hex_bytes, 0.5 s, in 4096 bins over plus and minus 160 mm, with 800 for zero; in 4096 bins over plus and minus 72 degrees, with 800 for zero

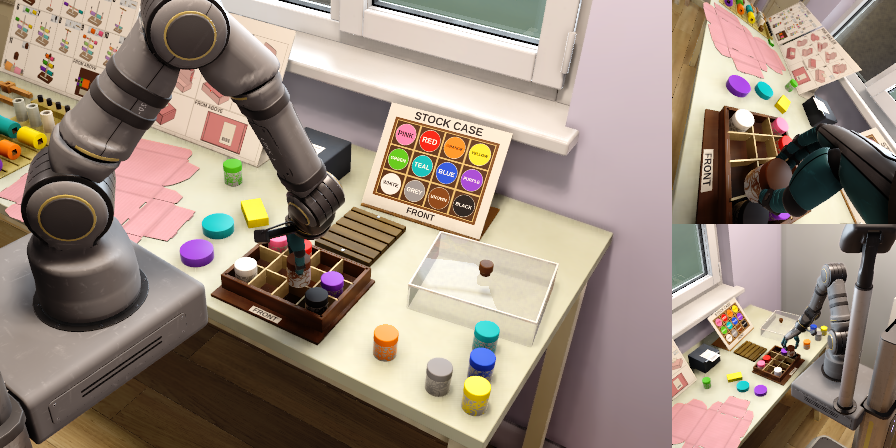R -46 779 986, 1 100 0, -18 0 98, 33, tips 13 15 104, 17 61 105, 3 60 105. Base. Camera 894, 1 58 81, 100 -2 0

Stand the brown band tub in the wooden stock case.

8338759158067FE7F6C79800800800800800800800800800800800800
